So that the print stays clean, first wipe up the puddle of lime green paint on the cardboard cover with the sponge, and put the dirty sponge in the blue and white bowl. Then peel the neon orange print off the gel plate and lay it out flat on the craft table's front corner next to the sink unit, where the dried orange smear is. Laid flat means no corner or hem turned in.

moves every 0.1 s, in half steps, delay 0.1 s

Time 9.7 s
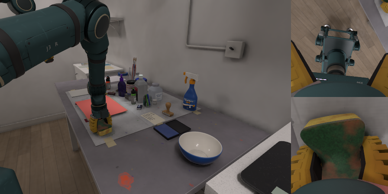C521 R449603417500600499575500566049e464492362 L393525409500600500598500478087e343443350

R538502511
R538504496
R536504483
R524504470
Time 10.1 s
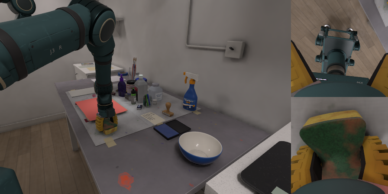C521 R455603418500600500575500566049e466493361 L393525409500600500598500478087e343443350

R511504462
R495504462
R483504466
R472502474e494488499
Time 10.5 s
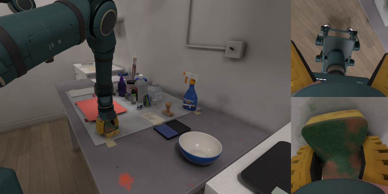C521 R456603410500600500575499566049e467488358 L393525409500600500598500478087e343443350

R465496483
R465484495
R478472501
R520462495
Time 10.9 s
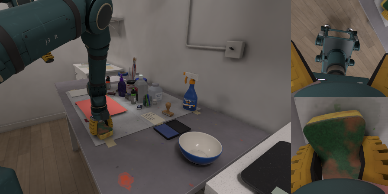C521 R450600408500600500575500566050e465485358 L393526409500600500598500478087e343443350

R562458485
R590456477
R593456474
R593454474
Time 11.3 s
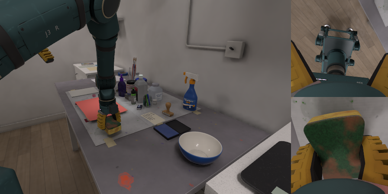C521 R463591405500600500575500566050e472480351 L393525409500600500598500478087e343443350

R587458475
R568468482
R549478489
R524488497
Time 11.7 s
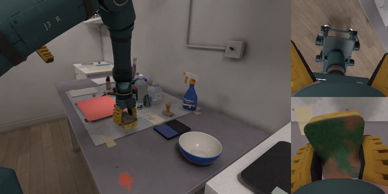C521 R481583400500600500575500566050e481475339 L394525409500600500598500478087e343443350

hold
hold
hold
hold
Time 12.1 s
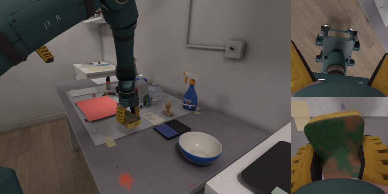C521 R482582400500600500575500566050e481475339 L394525409500600500598500478087e343443350

R484510512
R466520527
R451528541
R443532551
